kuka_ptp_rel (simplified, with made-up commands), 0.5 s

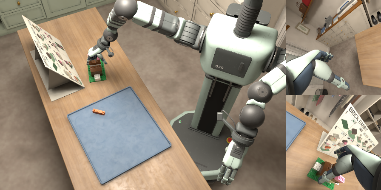R joints 142 44 -79 112 -38 18 -8, 182 -640 150, 2 6 -100, 45 -89 -5, 58, tips 12 -8 104, 13 87 104, 5 37 63, -8 34 55. L joints 152 4 31 94 32 -22 -2, 571 92 390, 0 0 -100, -100 0 0, 81, tips 13 10 103, 18 -89 104, 3 -89 105, -11 -90 102. Torso joints 795. Base. Camera 996 -12 1280, -53 -23 -82, -41 91 0

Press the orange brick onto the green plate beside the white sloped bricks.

R: PTP_REL {A1 -13.23, A2 -12.52, A3 33.41, A4 2.70, A5 34.30, A6 4.87, A7 36.44}
L: PTP_REL {A1 0.17, A2 -0.01, A3 0.09, A4 0.20, A5 0.06, A6 0.04, A7 0.11}
